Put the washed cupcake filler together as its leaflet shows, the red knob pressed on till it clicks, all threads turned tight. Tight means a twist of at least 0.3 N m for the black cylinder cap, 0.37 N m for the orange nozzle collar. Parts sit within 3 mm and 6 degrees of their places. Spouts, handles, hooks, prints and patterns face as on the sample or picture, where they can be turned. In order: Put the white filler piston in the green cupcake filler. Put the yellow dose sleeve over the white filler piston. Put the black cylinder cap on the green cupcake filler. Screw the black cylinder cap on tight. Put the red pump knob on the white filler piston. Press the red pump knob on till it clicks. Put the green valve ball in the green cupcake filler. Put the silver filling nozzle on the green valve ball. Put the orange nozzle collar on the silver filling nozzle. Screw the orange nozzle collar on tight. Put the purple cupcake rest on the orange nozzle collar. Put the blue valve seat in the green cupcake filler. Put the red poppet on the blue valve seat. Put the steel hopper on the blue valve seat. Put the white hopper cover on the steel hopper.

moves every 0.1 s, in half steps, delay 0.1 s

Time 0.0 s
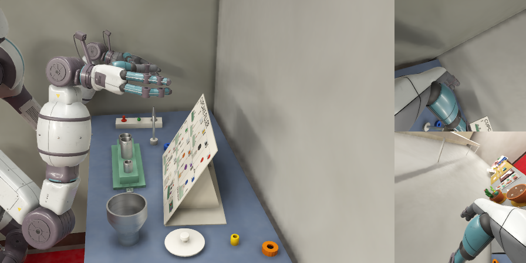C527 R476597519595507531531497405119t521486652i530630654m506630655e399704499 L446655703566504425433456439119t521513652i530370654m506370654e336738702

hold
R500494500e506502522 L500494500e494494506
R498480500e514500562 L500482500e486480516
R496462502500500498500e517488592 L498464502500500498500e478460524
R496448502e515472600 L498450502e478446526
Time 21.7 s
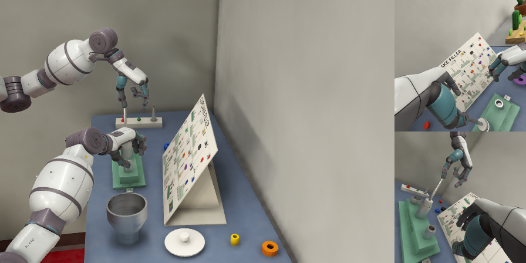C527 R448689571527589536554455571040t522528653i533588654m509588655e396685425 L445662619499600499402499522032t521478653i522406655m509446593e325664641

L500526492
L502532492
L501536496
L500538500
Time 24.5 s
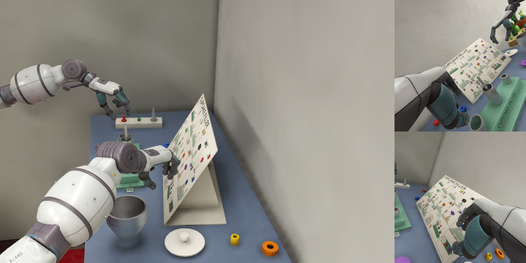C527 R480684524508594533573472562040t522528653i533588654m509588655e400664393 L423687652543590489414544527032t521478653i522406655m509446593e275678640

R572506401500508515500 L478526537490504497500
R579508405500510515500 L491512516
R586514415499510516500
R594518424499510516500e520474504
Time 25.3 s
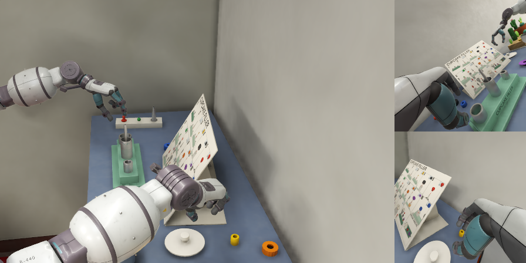C527 R517693499490593534585490552040t522528653i533588654m509588655e408655397 L421689655543589486415545527032t521478653i522406655m509446593e273679639

R602558529500510515500
R592566542498510512500
R568566544498508512500
R543560538497506510500 L500500500
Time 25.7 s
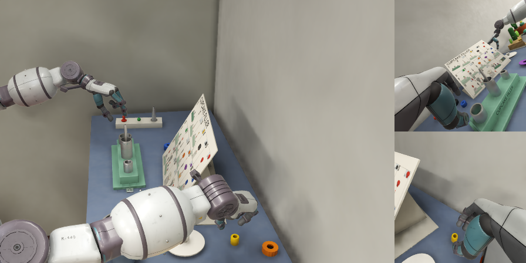C527 R532703505483592535587498549040t522528653i533588654m509588655e418654421 L422689655543589486415545527032t521478653i522406655m509446593e273679639

R520544525
R507524512498504499500
hold
hold
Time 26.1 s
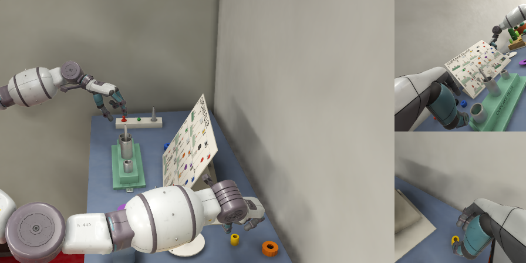C527 R535709508481592535589500546040t522528653i533588654m509588655e420654428 L422689655543589486415545527032t521478653i522406655m509446593e274679639

hold
hold
hold
hold
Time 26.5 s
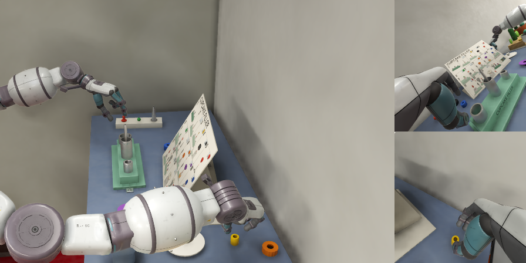C527 R535709508482592535589500546040t522528653i533588654m509588655e420654428 L422689655543589486415545527032t521478653i522406655m509446593e274679639

hold
R499520504
R498538508
R495550511
R498544508
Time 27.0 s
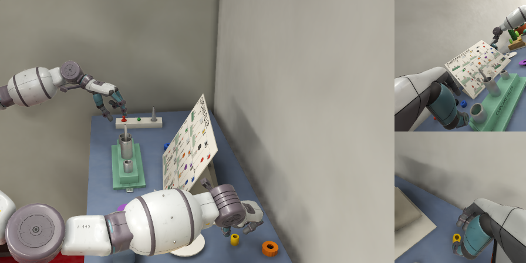C527 R534715509481592535589500546040t522528653i533588654m509588655e419656430 L421690655543589486415545527032t521478653i522406655m509446593e273679639

R498538508
R496534505e501504511
R497520503
hold
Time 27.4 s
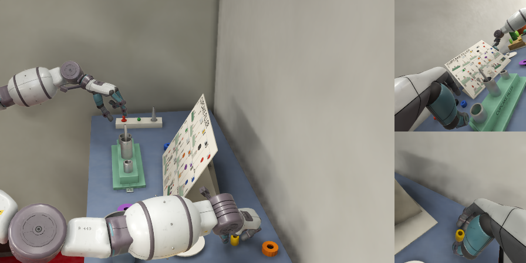C527 R534722511482592535589500546040t522528653i533588654m509588655e419657433 L422689655543589486415545527032t521478653i522406655m509446593e274679639

R500500500
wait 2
Rt500503500i500497500m500496499
Rt500504500i500496500m500495499
Ri500496500m500495500
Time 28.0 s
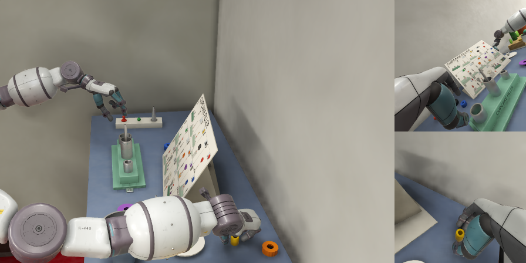C527 R534721511482592535589500546035t522530653i533586654m509585654e419657433 L422689655543589486415545527032t521478653i522406655m509446593e274679639

Rt500503500i500496500m500496500
Rt499503500i500496500m500496500
Ri500496500m500495500
Rt500503500i500496500
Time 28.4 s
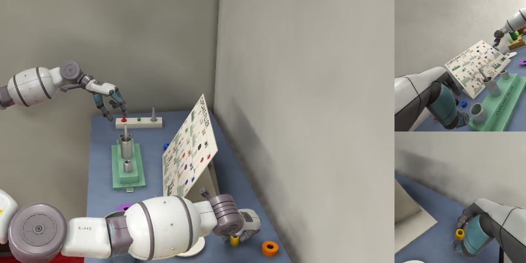C527 R534721511482592535589500546027t521533653i533581654m509580654e419657433 L422689655543589486415545527032t521478653i522406655m509446593e274679639

Rt500503500i500496500m500496500
Rt500503500i500495500m500495500
Rt500503500i500495500
Rt500499500i500495500m499500500
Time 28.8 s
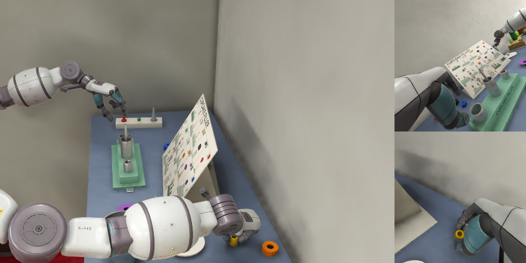C527 R534721511482592535589500546020t521535653i534577655m509575654e419657433 L422689655543589486415545527032t521478653i522406655m509446593e274679639

Rt500501500i500499500m500499500
Rt500505499i500499499m500498499
Rt501508499m500497499
R498488499t500505499m500498499
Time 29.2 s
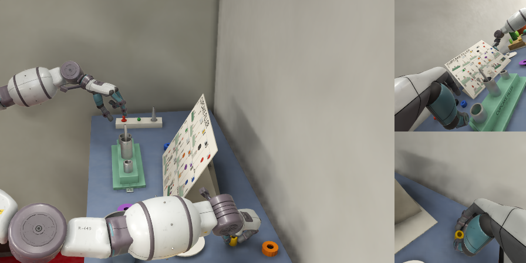C527 R534721511482592535589500546018t522536653i534576654m509575654e419657433 L422689655543589486415545527032t521478653i522406655m509446593e274679639

R496464499t500505499i499498499m500497499
R485436493t500505499i499497499
R466416490500498500500t500506499m500496499
R444410483i500496500
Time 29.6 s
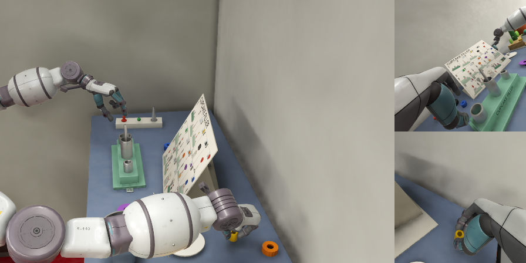C527 R532713510482592535589500546018t522536653i533576654m509574654e418656424 L422689655543589486415545527032t521478653i522406655m509446593e274679639

R429412487t500508498i500496499
R420418495499498502500t500509498m499496498
R415424506501496502500i499496499e479486425
R414426516m500495498
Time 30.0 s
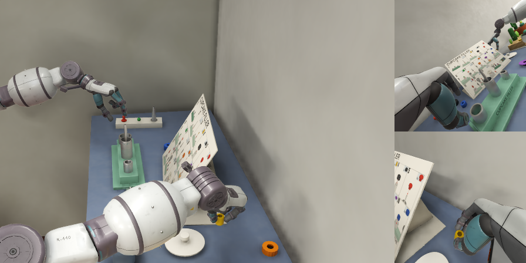C527 R516694508482592534588500547017t522537653i534575654m509574654e413655407 L421689655543589486415545527032t521478653i522406655m509446593e274679639

R413430526
R414436537499498502500
R414440549499496502500
R418444559
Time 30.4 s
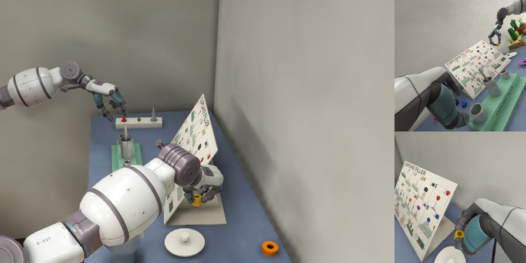C527 R500683513482592534588500548017t522537653i534575655m509574655e410653399 L421689655543589486415545527032t521478653i522406655m509446593e274679639

R423448569
R427454576501498502500
R431460584
R435464589e522498546
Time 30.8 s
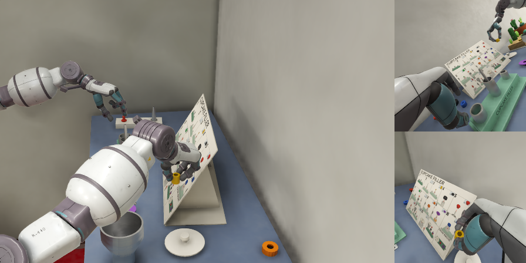C527 R485673527481592534587500549017t522537653i534575655m509574655e412653403 L422689655543589486415545527032t521478653i522406655m509446593e274679639

R440466595500496500500
R444470596
R447476599
R448478601501498502500
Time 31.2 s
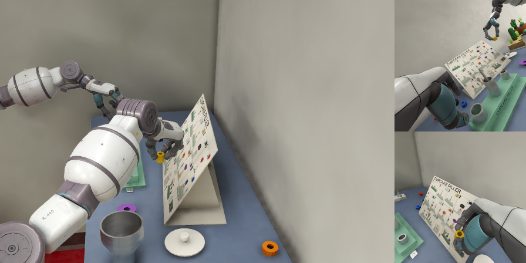C527 R473666545480592533586500550017t522537653i534575655m509574655e417653416 L422689655543589486415545527032t521478653i522406655m509446593e274679639

R450480602
R452486603500498500500e519498581
R452488603
R454488603501498498500
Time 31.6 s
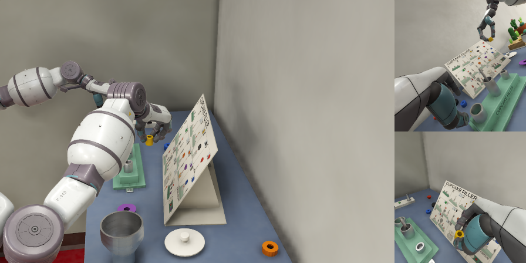C527 R463663566479592533586501551017t522537653i534575655m509574655e421653432 L422689655543589486415545527032t521478653i522406655m509446593e274679639

R454494605500498500500
R454498605
R452502604500498500500e502498590
R448508601e499500585
